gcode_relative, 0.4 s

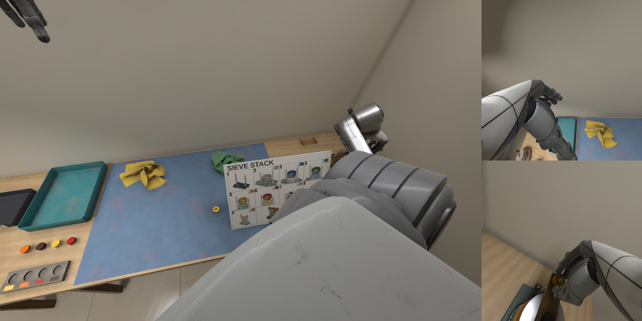R 122 -818 184, 1 0 -100, -60 -80 -1, 21, tips 16 32 134, 25 69 135, 6 70 135, -11 65 131. L 692 -62 670, 0 0 -100, -100 0 0, 104, tips 9 10 133, 25 -112 135, 6 -113 135, -11 -113 131. Base. Head -43 52. Camera 109 -56 782, 45 -43 -79, -69 -73 0

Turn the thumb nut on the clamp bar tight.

T1 G91 G1 X0.3 Y0.0 Z0.1 A0.1 B-0.1 C21.3 S25.5
T1 M100 (thumb) -0.2 -5.8 1.2
T1 M100 (index) 0.2 4.0 0.6
T1 M100 (middle) 0.0 4.3 0.9
T1 M100 (ring) 0.0 2.7 0.0
T2 G91 G1 X-0.5 Y0.3 Z0.3
M100 (base) -0.1 0.0 0.0
